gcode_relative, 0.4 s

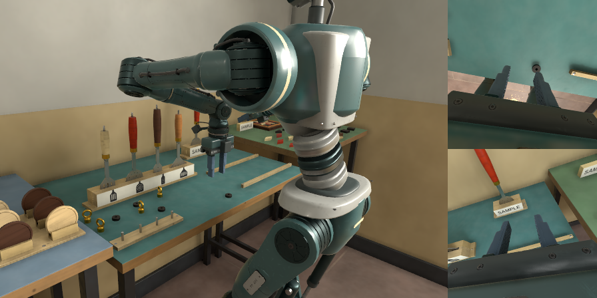R 474 -331 207, 87 -7 -50, -9 -100 0, 42. L 320 7 100, 0 0 -100, 0 -100 0, 42. Base. Camera -373 782 502, 62 -72 -30, -75 -66 4

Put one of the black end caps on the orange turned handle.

T2 G91 G1 X-19.2 Y-38.3 Z-47.8
